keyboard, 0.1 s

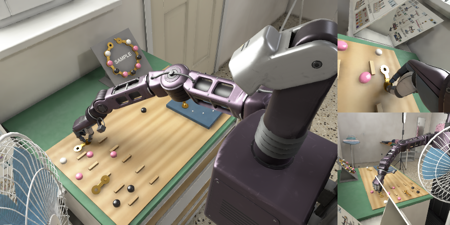R -307 771 620, 0 100 0, -100 0 -2, 0, tips 13 29 104, 14 47 106, 6 37 62, -8 34 55, -18 33 50. Base. Camera 793, 0 71 70, 100 0 0

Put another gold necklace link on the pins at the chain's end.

> f1 x1 index 0 1 0 little 1 0 0
